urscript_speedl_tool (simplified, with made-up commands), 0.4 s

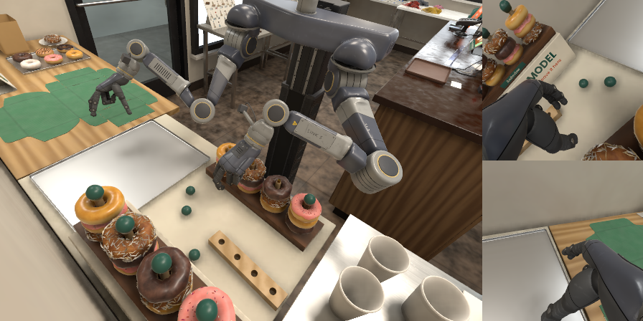R -415 538 780, 11 87 -49, -98 0 -20, 96, tips 15 -12 123, 24 106 124, 7 107 126, -10 41 66, -22 39 59. L 20 554 505, 0 100 1, 81 -1 58, 52, tips 15 -13 125, 23 -80 126, 6 -80 125, -10 -40 66, -22 -39 59. Base. Camera 689, 6 68 73, 100 -9 0

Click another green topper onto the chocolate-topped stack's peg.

right: speedl(in_tool([-0.001, 0.000, 0.000, 0.00, 0.00, 0.00]), a=5)
right: rq_move(0)
right: set_thumb([0.000, 0.000, 0.000])
right: set_index([0.000, 0.000, 0.000])
right: set_middle([0.000, 0.000, 0.000])
right: set_ring([0.000, 0.000, 0.000])
right: set_little([0.000, 0.000, 0.000])
left: speedl(in_tool([0.171, -0.116, 0.102, -0.01, 0.00, -0.39]), a=5)
left: rq_move(116)
left: set_thumb([0.000, 0.000, 0.000])
left: set_index([0.000, 0.000, 0.000])
left: set_middle([0.000, 0.000, 0.000])
left: set_ring([0.000, 0.000, 0.000])
left: set_little([0.000, 0.000, 0.000])
set_base([0.000, 0.000, 0.000])
